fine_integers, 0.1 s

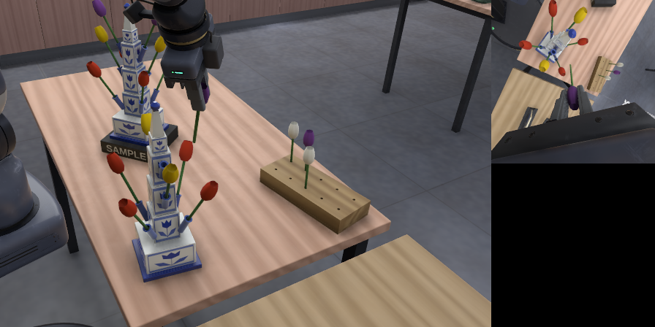R 314 -347 417, 32 17 -93, 77 52 37, 19. Base. Camera -129 -887 759, 59 58 -56, 72 -70 3
31392,-34733,41683,13622,25561,4589,1892,0,0,0

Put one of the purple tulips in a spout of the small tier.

27297,-34303,40954,13580,25626,4978,1722,-16,-8,0
